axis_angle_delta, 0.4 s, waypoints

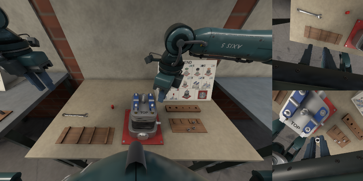R 367 -103 267, 1 0 -100, 83 -56 1, 12. L 374 332 316, -1 0 -100, 0 -100 0, 29. Base. Head 0 41. Camera 113 0 527, 75 0 -66, 0 -100 0

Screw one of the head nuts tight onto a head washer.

right position: -0.7 3.5 1.3; rotation: 0.09 0.00 1.00 5.5; gripper: 0.0
left position: 0.0 0.0 0.0
